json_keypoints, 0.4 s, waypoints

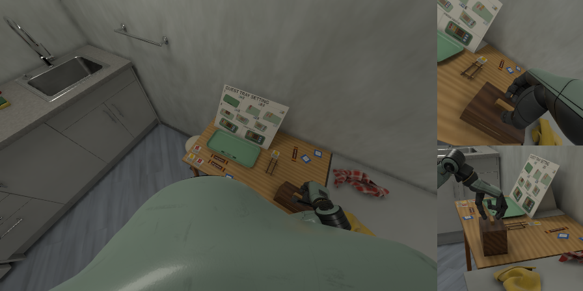R 178 -435 140, 2 -1 -100, 69 -72 2, 33, tips 19 30 148, 31 82 150, 8 81 150, -14 50 72. Base. Camera 97 -13 858, 51 -10 -85, -18 -98 0
{"arm": {"points": [176.1, -433.8, 259.7, 159.9, -415.6, 139.3, 196.6, -453.6, 140.2], "thumb": [19.3, 29.7, 148.3], "index": [30.8, 81.8, 149.9], "middle": [8.3, 81.4, 149.9], "ring": [-13.6, 49.5, 72.5]}, "base": [0.0, 0.0, 0.000]}

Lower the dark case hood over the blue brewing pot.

{"arm": {"points": [169.0, -416.6, 323.1, 141.6, -386.7, 202.4, 200.7, -448.0, 203.8], "thumb": [19.2, 12.2, 148.3], "index": [30.8, 99.1, 150.0], "middle": [8.3, 99.4, 149.9], "ring": [-13.9, 48.1, 78.8]}, "base": [0.1, 0.0, 0.001]}
